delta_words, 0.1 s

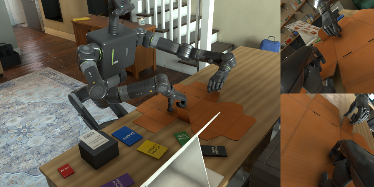R 147 729 1136, 1 100 0, 84 -1 54, 25, tips 16 19 107, 16 75 107, 6 43 74, -10 40 66, -22 39 60. L 353 704 1243, -24 93 -28, 59 37 72, 26, tips 16 -19 107, 16 -75 107, 6 -44 74, -10 -40 66, -22 -39 60. Base. Camera 728, -3 48 88, 100 6 0

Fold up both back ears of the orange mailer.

R left 1 down 4 tipaway 0 open 2t501500500i499502501m500500499r500500500l500500500 L left 1 up 11 near 5 ccw 4 close 1i500500500m499500500r500499499l500500500 B500500500
